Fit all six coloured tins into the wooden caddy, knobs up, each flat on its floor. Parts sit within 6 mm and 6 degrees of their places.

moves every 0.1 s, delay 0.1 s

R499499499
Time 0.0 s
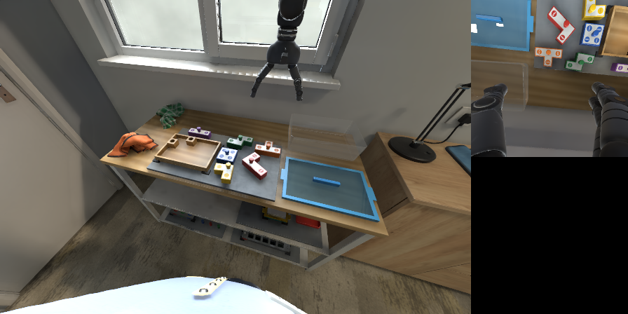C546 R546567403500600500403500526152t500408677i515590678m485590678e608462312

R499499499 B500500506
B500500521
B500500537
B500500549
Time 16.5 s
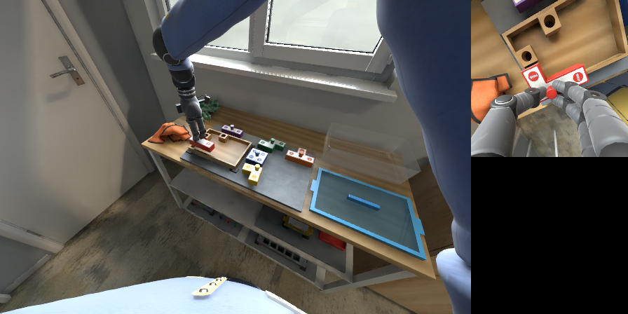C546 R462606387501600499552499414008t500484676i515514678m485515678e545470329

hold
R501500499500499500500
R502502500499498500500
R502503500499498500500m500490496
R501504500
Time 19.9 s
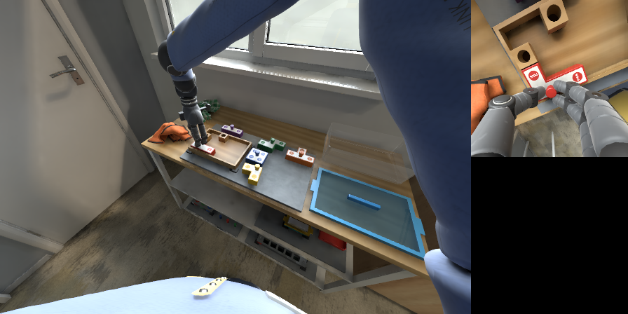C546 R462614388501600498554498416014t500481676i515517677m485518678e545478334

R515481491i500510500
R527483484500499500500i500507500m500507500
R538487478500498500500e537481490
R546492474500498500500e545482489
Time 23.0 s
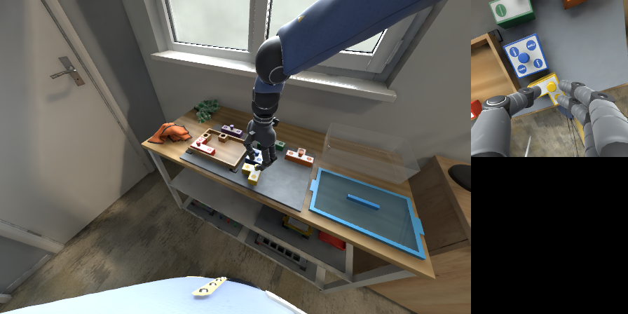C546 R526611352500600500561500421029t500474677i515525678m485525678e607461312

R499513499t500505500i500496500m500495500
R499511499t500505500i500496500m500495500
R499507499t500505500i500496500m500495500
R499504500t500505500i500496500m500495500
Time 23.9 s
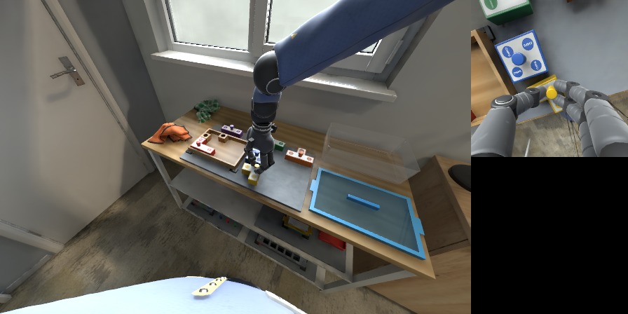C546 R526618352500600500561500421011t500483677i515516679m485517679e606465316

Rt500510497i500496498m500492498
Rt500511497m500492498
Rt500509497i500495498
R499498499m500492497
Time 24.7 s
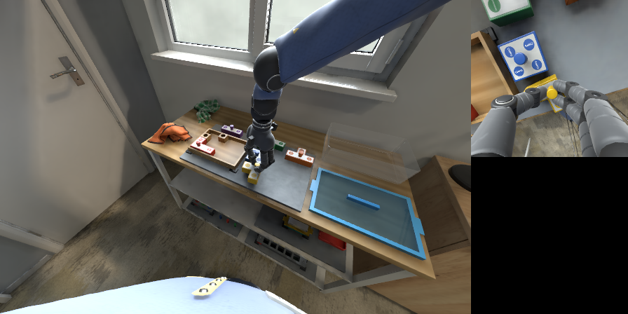C546 R525614352500600500561500421008t500485676i515516678m485516678e606464315

R482474520499501500500e486491498
R476482529499502500500t500509497m500491497
R471491536500503500500t500510496i500493497m500490496
R468496540500503500500t500511495
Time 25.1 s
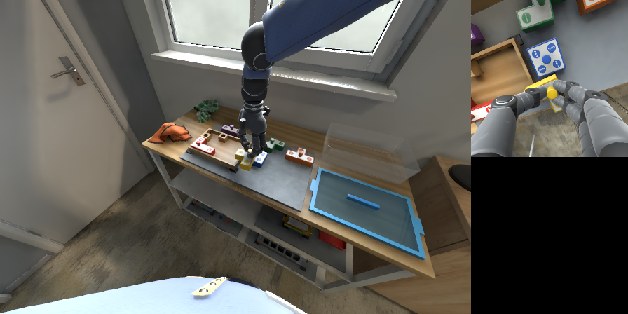C546 R517605363500600499560499420008t500485677i515515678m485516678e599460314

R466498542500503500500e462511521
R465499541501503500500i500493497
R465499540501503500500
R466499541501502500500
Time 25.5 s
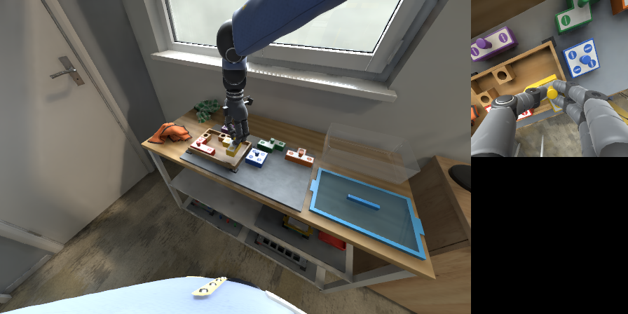C546 R503605382500600498556498417008t500486676i515515677m485516678e583464323

R467499541501502500500
R467499540501503499500
R470499537501503499500e458516512
R474500532501502500500e464515509
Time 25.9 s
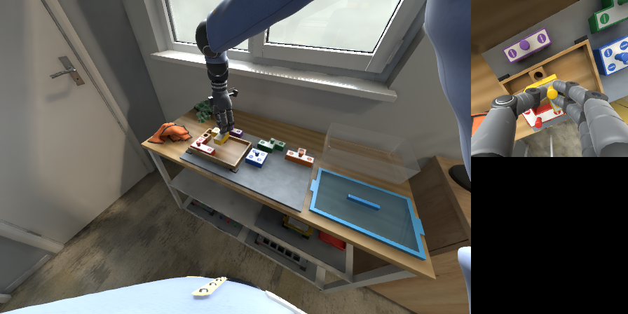C546 R488605400501600497553497415007t500486676i515515677m485516678e565471330

R480499524
R485499517502501500500
R491502511
R495505506501501500500e498515509
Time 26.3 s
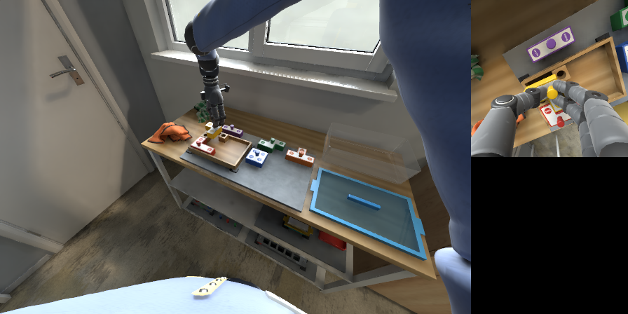C546 R481605411501600498551498414007t500486676i515515677m485516678e552476333

R498503502e505515510
R500501500e505510507
hold
hold
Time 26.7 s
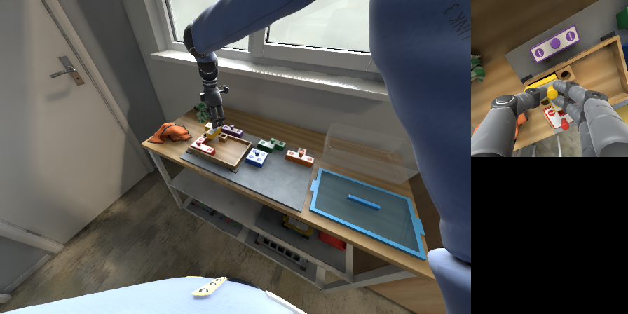C546 R480607412501600499550498414007t500486676i515515677m485516678e552481336

hold
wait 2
R500499499
R501499499
hold
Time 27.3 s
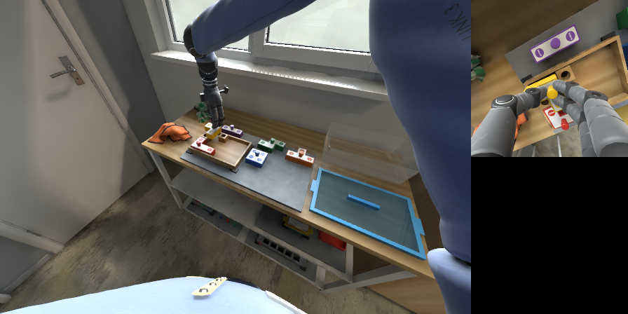C546 R480607412501600499550498414007t500486676i515515677m485516678e553481336

hold
hold
R500499499499499501500
R501501500498497502500
R501503501498497502500
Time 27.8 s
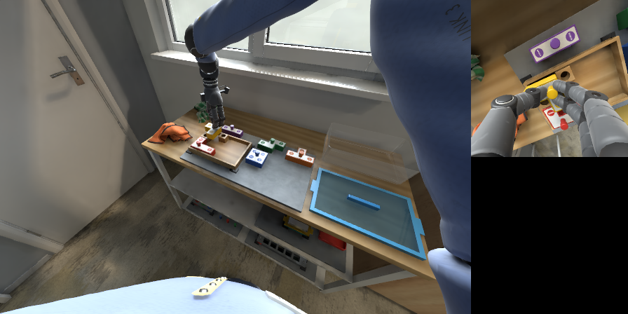C546 R480607412500600498552498414007t500486676i515515677m485516678e553481336

R500503500
R499503499
R499504497
R500504497
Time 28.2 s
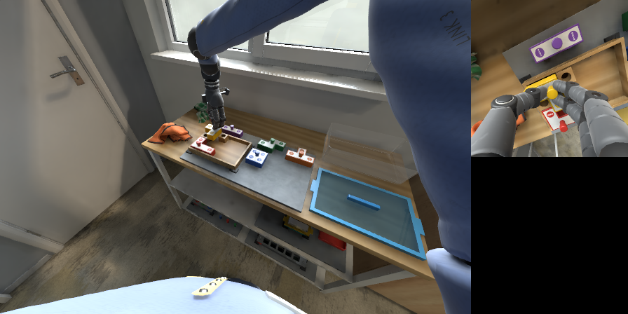C546 R480609412499600496553497415007t500486676i515515677m485516678e554482337

R500504498
R500504499
R500504499
R499504499
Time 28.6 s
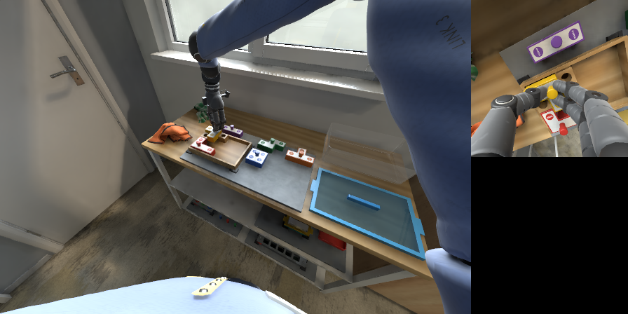C546 R480612412499600496553497415007t500486676i515515677m485516678e554484338

R499504500
R499504500
R499504500
R499504499
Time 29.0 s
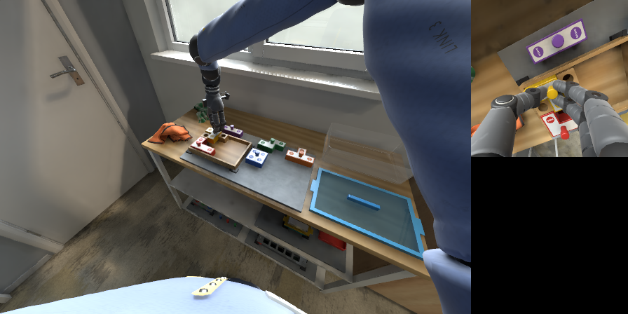C546 R480614412499600496553497415007t500486676i515515677m485516678e554485339

R499504499t500510496m500489495
R500504499
R500504499
R500503499
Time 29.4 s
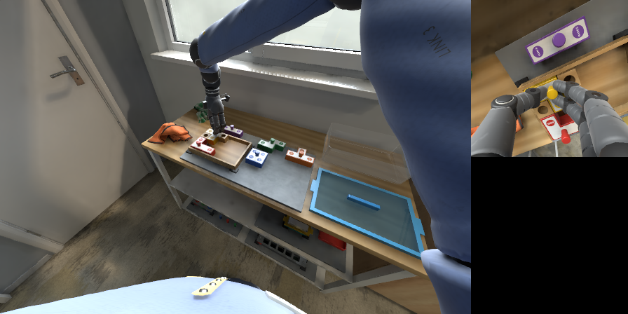C546 R480616412499600496553497415007t500486676i515515677m485516678e554487339

R500498499
hold
hold
R499499499
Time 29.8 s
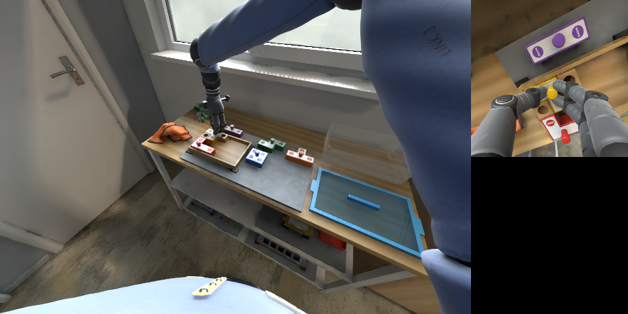C546 R480616412499600496553497415007t500486676i515515677m485516678e554487339

hold
hold
Rt500505498i500496498m500495498
R500497499t500501500i500499500m500499500
Rt500498500i500501500m500501500
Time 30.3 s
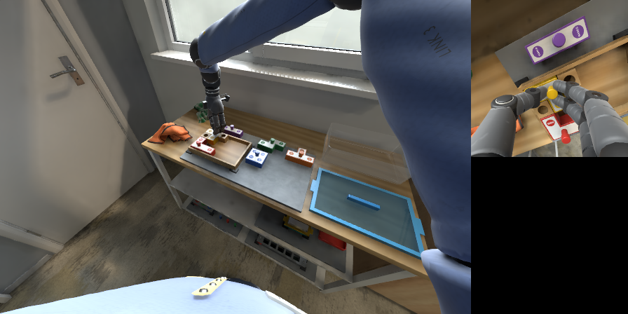C546 R480616412499600496553497415008t500485676i515515677m485516678e554487339

R500497500t500497500i500503500m500503500
R499495500t500496500i500504500m500504500
R500492499t500491500i500509500m500508500
R505486501500504500500t500488500i500512501m500510500
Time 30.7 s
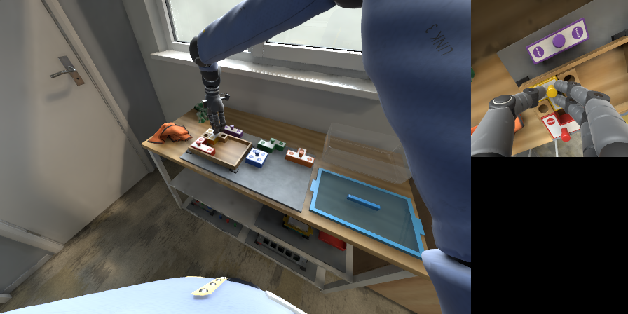C546 R480615412499600496553497415015t500481677i515519677m485520678e554486339

R511481505500509499500i500508501
R519483509501516499500
R525488513502521499500i500501500
R529493514502523499500
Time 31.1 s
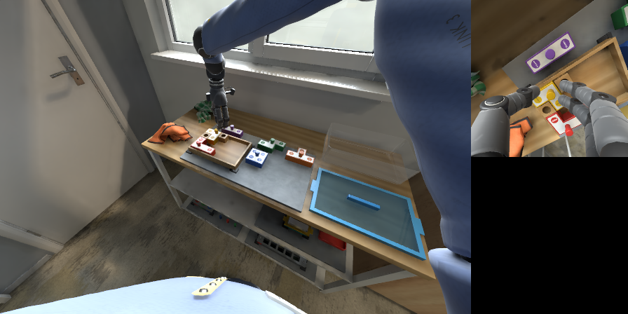C546 R487608415499600498537498407035t500471677i515528678m485528678e558484338

R528497514501523499500
R522499511501519500500
R516500508501514499500
R510502505501509499500
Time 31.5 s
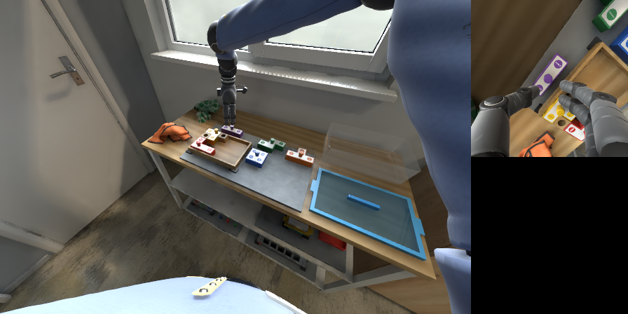C546 R498607421499600500506500400036t500470676i515528678m485529678e567487339

R505504502501505499500
R502503500500503500500
R500502500500501500500
hold
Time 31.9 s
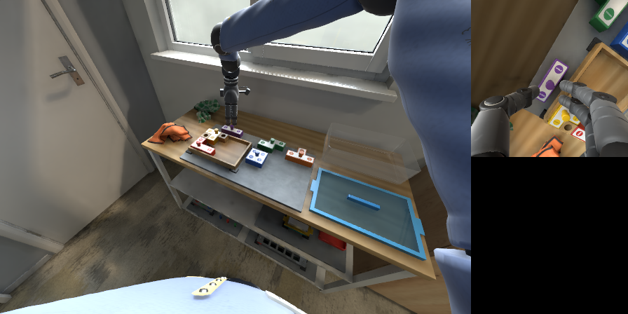C546 R500609422500600500498500400036t500470676i515528678m485529678e570489340

hold
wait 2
R499502500t500504500i500496500m500496500
R500506500t500505500i500495500m500495500
R500511500m500495500
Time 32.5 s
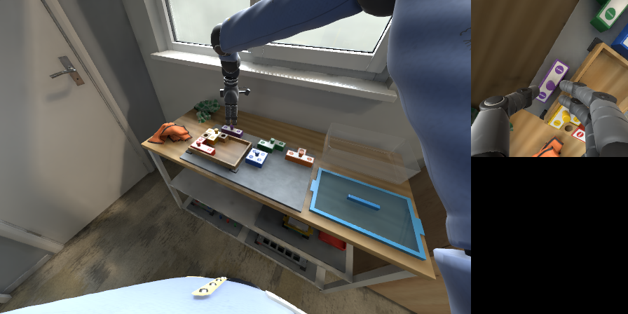C546 R500610423500600500499500400035t500471676i515528678m485528678e569489341

R500513500t500505500i500495500m500495500
R499512499t500505500i500495500m500495500
R499511499t500505500i500495500m500495500
R499508499t500505500i500495500m500495500
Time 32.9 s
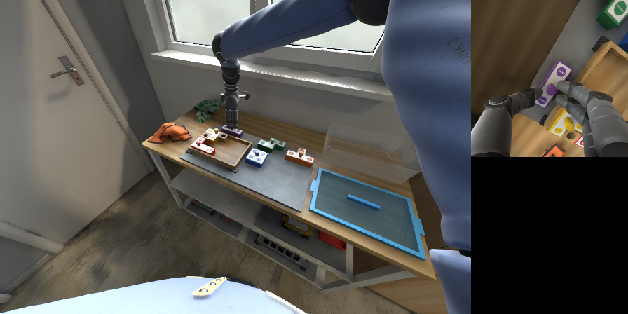C546 R500615423500600500499500400022t500477676i515521678m485522678e570493342

R499504499t500505500i500495500m500495500e494503502
Rt500505500i500495500m500495500e494501501
Rt500505500i500495500m500495500
Rt500502499i500499499m500498499
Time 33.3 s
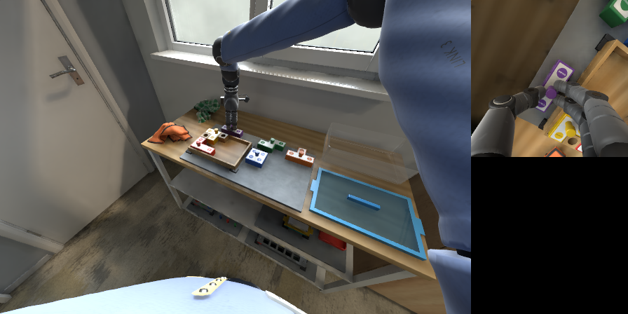C546 R500618423500600500499500400012t500482677i515516678m485517678e569493342

Rt500506497i500496498m500496498
Rt500510495i500493496m500493496
Rt500511495i500491497m500491497
hold
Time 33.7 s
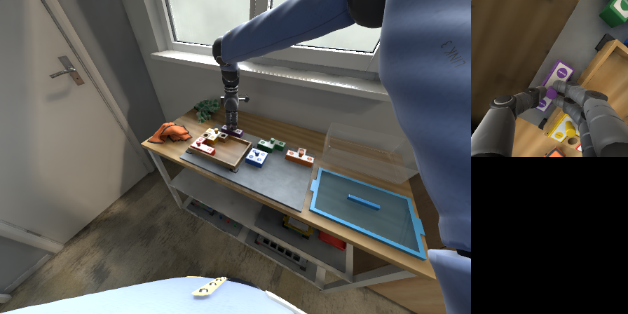C546 R500618423500600500499500400008t500484676i515515677m485515678e569493342

Rt500510496
hold
R500494499
R500488498500501500500
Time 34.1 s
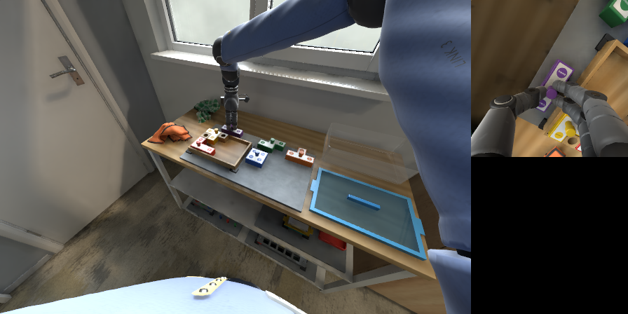C546 R500618423500600500499500400008t500484676i515515678m485515678e569493342

R500479493500506500500
R500472486500512500500
R502473475500522500500
R503481465499532500500
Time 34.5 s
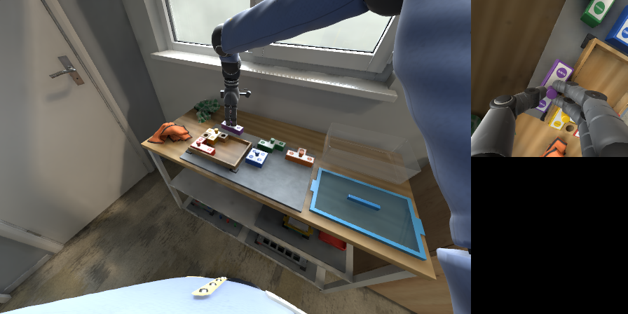C546 R501608418500600501484501401008t500484676i515515678m485515678e572489340

R505491461499537500500e535511501
R505497460499539500500e535516502
R505500459499539501500e532514500
R504500457498539501500e529513499
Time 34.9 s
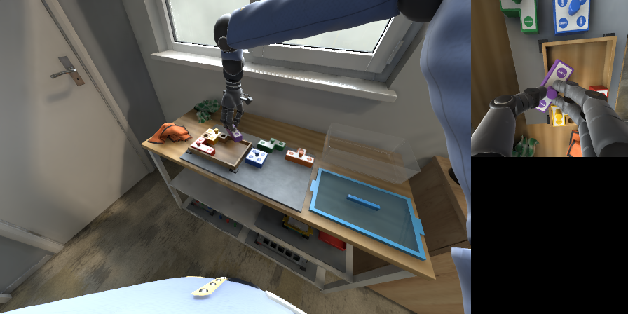C546 R503605401499600501433500425008t500484676i515515678m485515678e588490339

R503499458498539500500e524507497
R503499461498537500500e515491491
R503500464498534500500e512487490
R502499471499527501500e512496494
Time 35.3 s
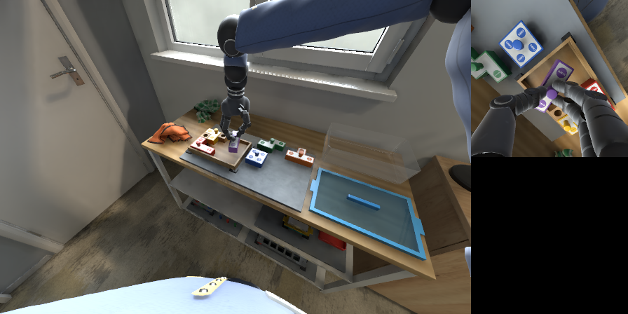C546 R505605384499600501403499474008t500484676i515515678m485515678e599491336

R501502479499519501500e507495495
R501508487498512500500e500493496
R500510492499506500500e499499500
R499508496
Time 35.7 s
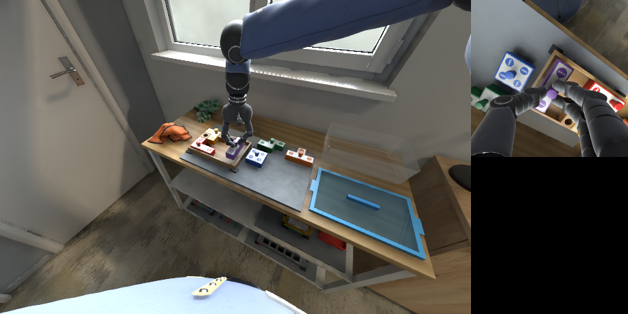C546 R506607376499600500400499501008t500484676i515515678m485515678e601487333

R499504499500501500500
hold
hold
hold
hold
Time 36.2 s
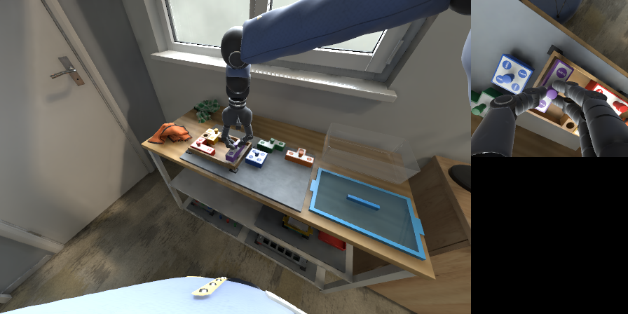C546 R506610375498600500400498502008t500484676i515515678m485515678e602488333

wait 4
R500501499500500501500
R501503499
R501504499
R499505499
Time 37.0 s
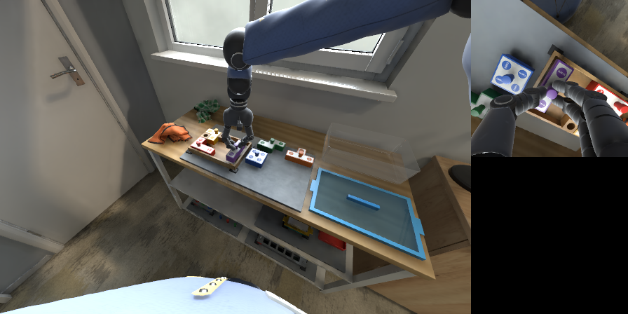C546 R506611375497600500400497502008t500484676i515515678m485515678e603489333

R498505499
R499504498
R500504497
R500504497
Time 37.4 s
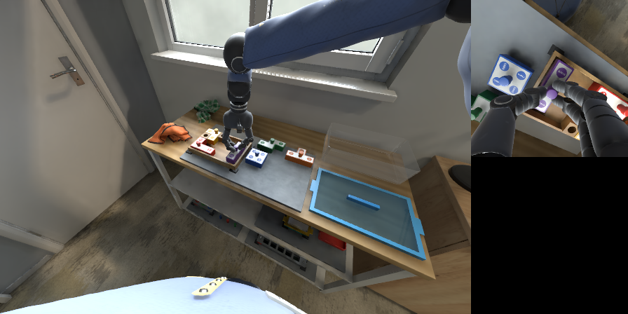C546 R506613375497600500400497502008t500484676i515515678m485515678e603490334

R500504497
R500504497
R499504498
R499504499
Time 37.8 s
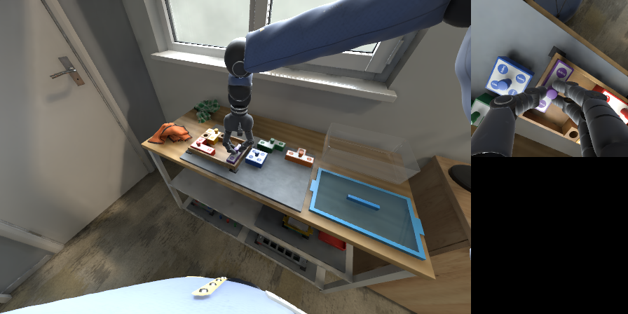C546 R507616374497600500400497502008t500484676i515515678m485515678e604492335

R499504500
R499499499
hold
R499499500
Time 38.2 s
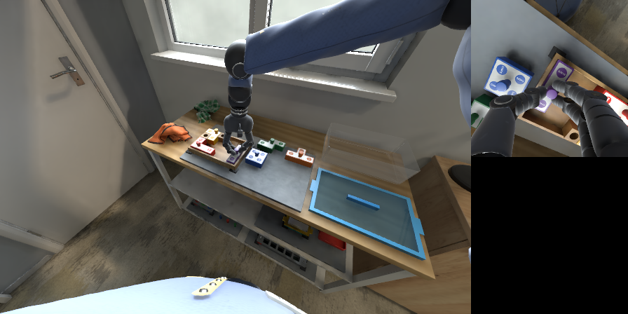C546 R507616374497600500400497502008t500484676i515515678m485515678e604493335

hold
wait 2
Rt500509497i500492497
Rt500504499i500496499m500496499
R499498499t500499500i500501500m500501500
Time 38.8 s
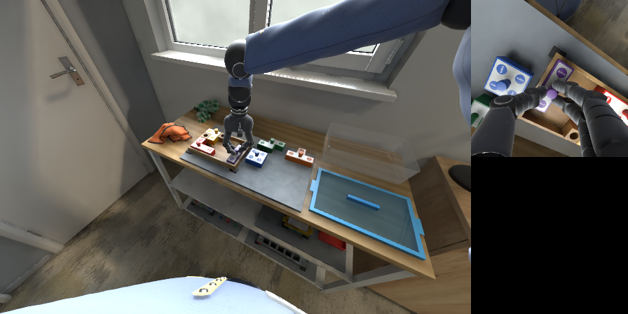C546 R507616374497600500400497502008t500484676i515515678m485515678e604493335

R499497499t500499500i500502500m500502500
Rt500497500i500503500m500503500
R499495500t500496500i500504500m500504500
R500491500t500491500i500509500m500510500
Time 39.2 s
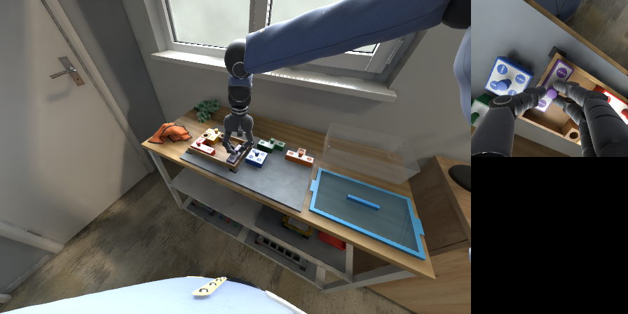C546 R507616374497600500400497502012t500482676i515517678m485517678e604492335

R504485499500498500500t500490500i500511500m500511500
R510481498500495500500t500492500
R520483497500492499500
R528488497500489498500t500498500e519488486
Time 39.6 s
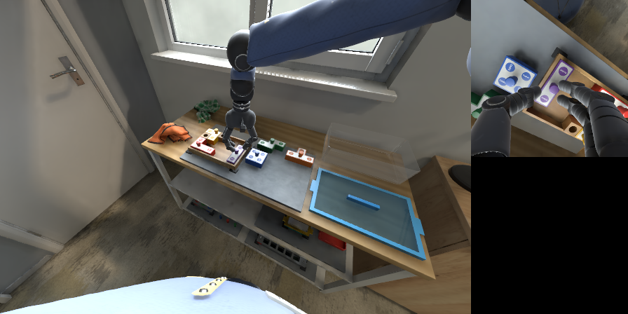C546 R509610374497600500400497498032t500472676i515527678m485527678e606489332

R531493497500488498500e520490486
R530497497500488498500e520494487
R524499498500490499500e516497490
R517500498500492499500
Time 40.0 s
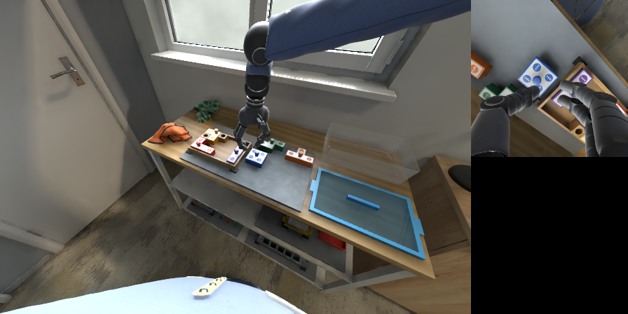C546 R522607373499600500402499481036t500470676i515529678m485528678e615484326

R510502498500495499500
R505505499500498499500
R502504499500499499500
R500502499
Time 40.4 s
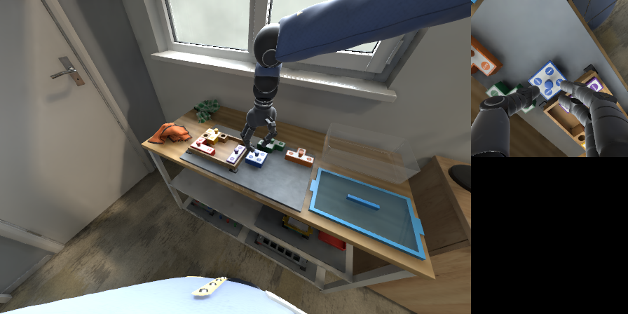C546 R528609372500600500404500473036t500470676i515529678m485528678e619484324

hold
hold
hold
R500502500t500505500i500495500m500495500
R501506500
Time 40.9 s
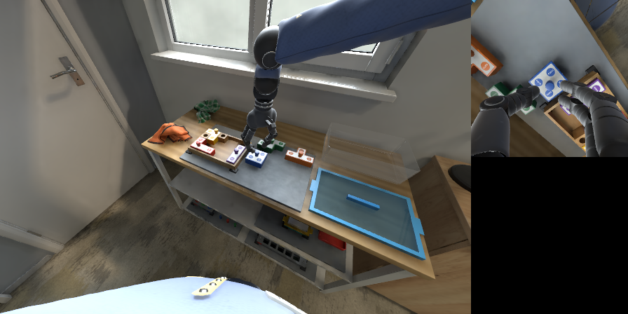C546 R529609372500600500404500472036t500470676i515529678m485528678e619485324

R501511499i500495500m500495500
R500514499t500505500i500495500m500495500
R499513499t500505500i500495500m500495500
R499511499i500495500m500495500
